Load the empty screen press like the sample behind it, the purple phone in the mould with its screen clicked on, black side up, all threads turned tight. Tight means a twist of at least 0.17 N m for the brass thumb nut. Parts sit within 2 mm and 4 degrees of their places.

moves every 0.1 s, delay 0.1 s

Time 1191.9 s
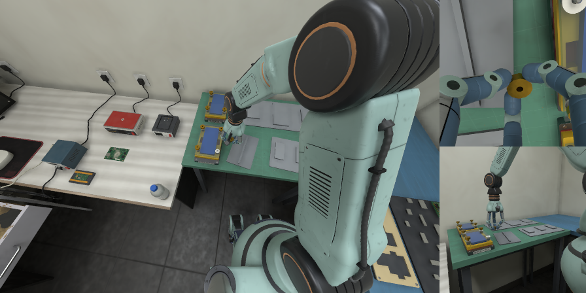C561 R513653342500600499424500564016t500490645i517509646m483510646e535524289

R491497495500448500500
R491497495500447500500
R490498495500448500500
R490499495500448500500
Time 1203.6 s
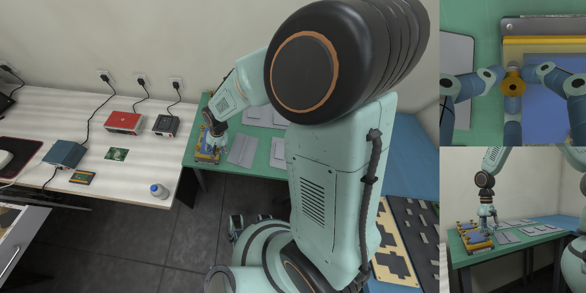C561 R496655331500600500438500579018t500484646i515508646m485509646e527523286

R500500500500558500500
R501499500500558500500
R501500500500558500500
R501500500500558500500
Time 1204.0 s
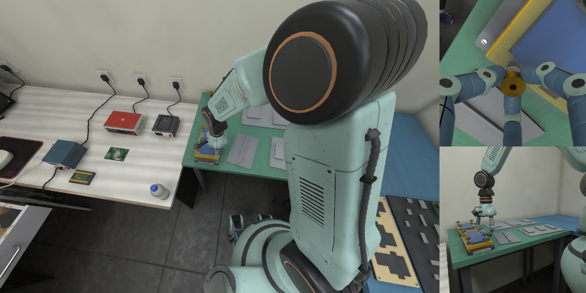C561 R496655331500600499520501598018t500484646i515508646m485509646e527524286

R501500500500557500500
R501500500500558500500
R501500499500557500500
R501500499501558500500
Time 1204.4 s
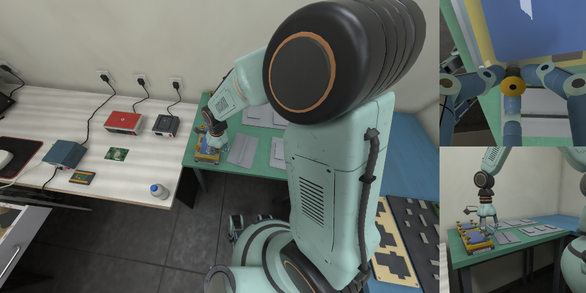C561 R496655331500600499582500558018t500484646i515508646m485509646e527524286

R501500499500558500500
R501500499500558500500
R501500499500558500500
R500500498500554500500
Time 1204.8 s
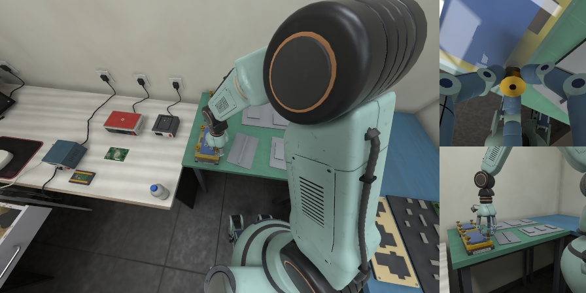C561 R496655331500600499593500464018t500484646i515508646m485508646e527524286

R500500499500534500500
hold
hold
hold
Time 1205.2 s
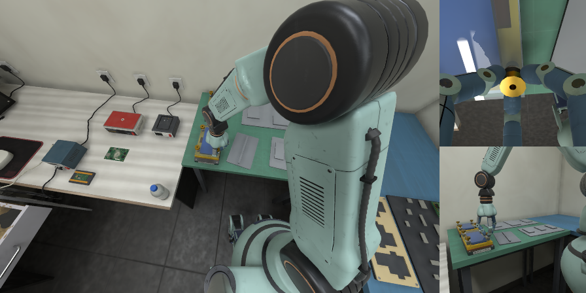C561 R496655331499600500571500430018t500484646i515508646m485508646e527524286

R500500498500493500500t500507497i492497497m507494497
R500500498500483500500t500499500i499500500m501500500
R500500499500467499500t500498500i502501500m498501500
R500500499500451499500t500497500i503501500m497502500
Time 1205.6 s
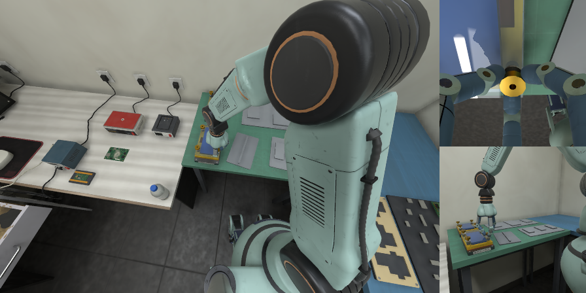C561 R496655331500600500583500444020t500482647i516509646m484509646e527523286

R500500499499444500500
R500500500499442500500m499501500
R500500500500442500500m501500500
R500500500500443500500
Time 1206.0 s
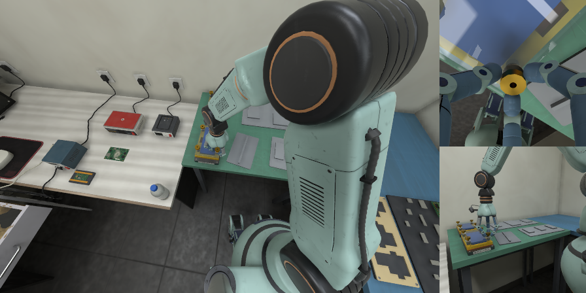C561 R496655331500600499599500512026t500480647i518510646m481510646e527524286

R500500500500444500500t500499500
R500500500500443500500m499501500
R500500500500443500500t500499500i501501500
R500500500500443500500
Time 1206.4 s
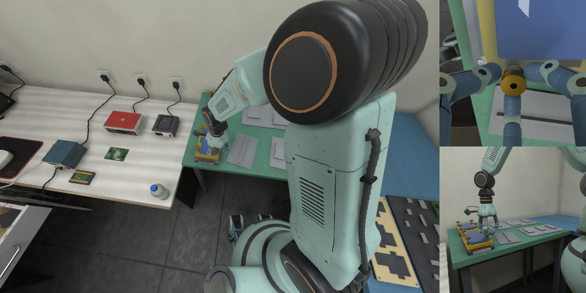C561 R496655331500600500555500583025t500479647i518510646m482510646e527523286

R500500500500444500500
R500500500500443500500
R500500500499443500500
R500500500499442500500
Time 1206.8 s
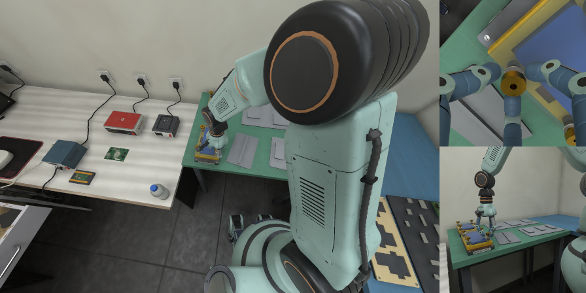C561 R496655331500600500473500596027t500479647i519511646m481511646e527523286

R500500500500443500500
R500500500500443500500
R500500500500443500500
R500500500500442500500
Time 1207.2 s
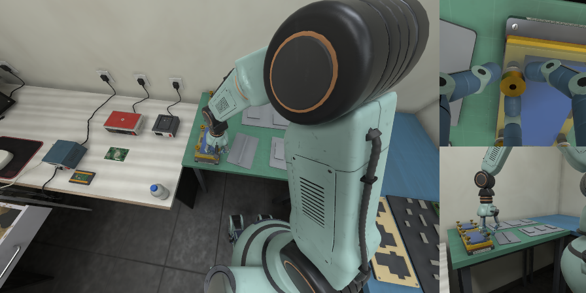C561 R496655331500600499410500543027t500479647i519511646m481511646e527524286

R500500500500443500500
R500500500500443500500
R500500500500443500500
R500500500500443500500
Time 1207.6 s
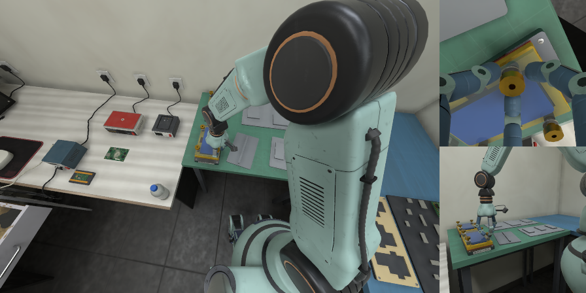C561 R496655331500600499409499459027t500479647i519511646m481511646e527524286

R500500500500443500500
R500500500500445500500
R500500500500458500500
R500500500501475500500t500505500i496498500m503498500
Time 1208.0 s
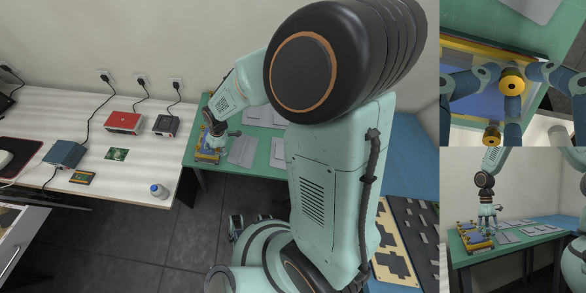C561 R496655331500600499478499402027t500479647i519511646m481511646e527524286

R500500500501489500500
R500500500500496500500t500505500
Rt500500499i496498500m504498500
Rt500502499i499499500m501500500
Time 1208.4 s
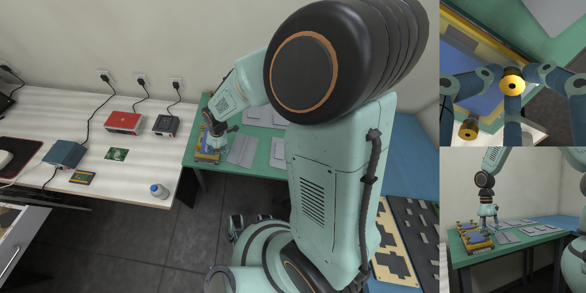C561 R496655331500600500494500400022t500482647i516510647m483510646e527523286

Rt500507497i493496497m507496497
Rt500513495i488493493m512493493
Rt500515493i484491490m516491491
R500500500500503500500i485491491
R500499500500515500500m514491492
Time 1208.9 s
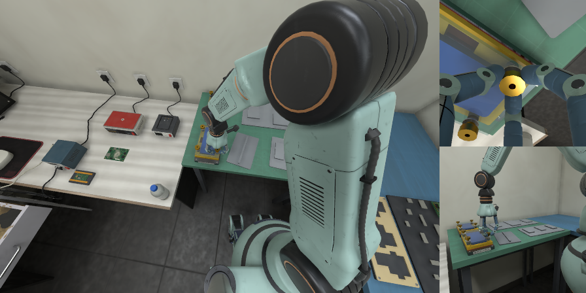C561 R496655331500600500494500400018t500483646i514509646m485509646e527524286

R500499500500529500500
R500500500500543500500m513490492
R500500500500552500500
R500499500500556500500
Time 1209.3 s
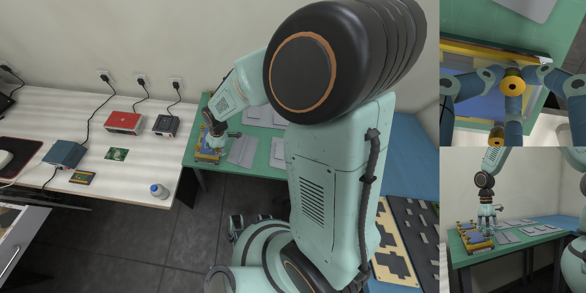C561 R496655331500600500438500422018t500483646i514509646m485509646e527524286

R500499500500557500500
R500500500500557500500
R500500500500557500500
R500499500500558500500
